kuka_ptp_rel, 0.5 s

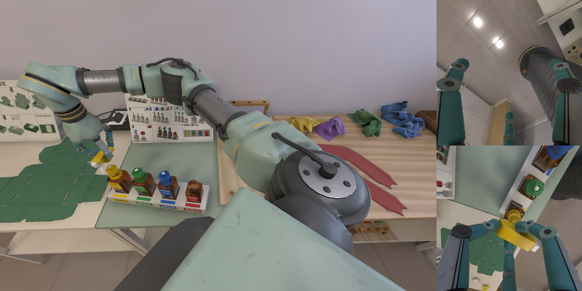R joints 89 22 -84 78 -135 120 76, 580 -121 238, 3 -5 -100, -49 87 -5, 29, tips 0 -29 146, 18 11 145, -16 9 146. L joints 138 85 -112 124 -126 141 -73, 304 431 348, 0 0 -100, 50 -87 0, 142, tips 0 82 147, 71 -41 147, -71 -41 147. Torso joints 424. Base. Head -52 47. Camera 75 -59 659, 41 -54 -74, -79 -61 0

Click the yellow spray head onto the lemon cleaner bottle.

R: PTP_REL {A1 -1.06, A2 -0.38, A3 -0.11, A4 -0.39, A5 -0.36, A6 -1.03, A7 0.53}
R: GRIP(14.4)
R: SET_middle({middle_x 0.7, middle_y 1.5, middle_z -0.6})
L: PTP_REL {A1 0.02, A2 0.09, A3 -0.03, A4 -0.06, A5 -0.10, A6 0.06, A7 -0.18}
